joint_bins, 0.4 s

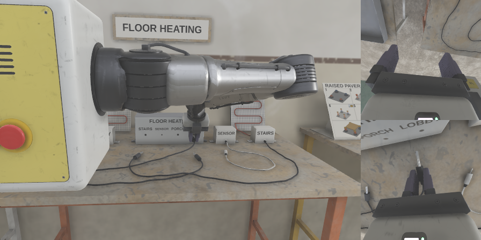R joints 98 76 -115 120 -117 57 -127, 473 -392 63, 42 1 -91, 1 -100 -1, 14. L joints -8 120 23 123 122 -84 40, 363 364 318, 0 0 -100, 0 -100 0, 94. Torso joints 304. Base. Camera -403 -261 342, 97 -8 -23, -8 -100 2

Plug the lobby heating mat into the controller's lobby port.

129 122 124 112 133 120 121 0 128 128 127 129 127 129 129 255 130 128 128 128
